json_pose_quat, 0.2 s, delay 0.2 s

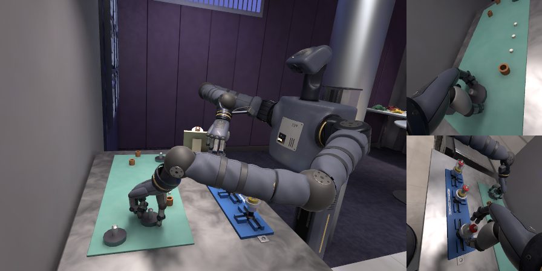R 403 -27 964, 0 0 -100, 61 79 0, 41, tips 15 19 124, 24 75 125, 6 75 125, -10 40 66, -21 39 60. L 694 177 881, 0 0 -100, -61 80 0, 48, tips 15 -14 125, 24 -78 126, 6 -76 125, -10 -40 66, -21 -40 59. Base. Camera 777 749 1281, -35 -90 -27, -94 34 8
{"right": {"position": [0.403, -0.027, 0.964], "rotation": [0.001, -0.323, -0.946, 0.000], "gripper": 0.041, "thumb": [0.015, 0.019, 0.124], "index": [0.024, 0.075, 0.125], "middle": [0.006, 0.075, 0.125], "ring": [-0.010, 0.040, 0.066], "little": [-0.021, 0.039, 0.060]}, "left": {"position": [0.694, 0.177, 0.881], "rotation": [0.000, -0.320, 0.947, -0.001], "gripper": 0.048, "thumb": [0.015, -0.014, 0.125], "index": [0.024, -0.078, 0.126], "middle": [0.006, -0.076, 0.125], "ring": [-0.010, -0.040, 0.066], "little": [-0.021, -0.040, 0.059]}, "base": [0.000, 0.000, 0.000]}

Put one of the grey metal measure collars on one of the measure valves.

{"right": {"position": [0.403, -0.027, 0.978], "gripper": 0.060, "thumb": [0.015, 0.009, 0.124], "index": [0.024, 0.085, 0.125], "middle": [0.006, 0.085, 0.125]}, "left": {"position": [0.694, 0.177, 0.880], "gripper": 0.030, "thumb": [0.016, -0.032, 0.121], "index": [0.023, -0.069, 0.124], "middle": [0.006, -0.068, 0.123], "ring": [-0.010, -0.040, 0.061], "little": [-0.020, -0.040, 0.056]}}
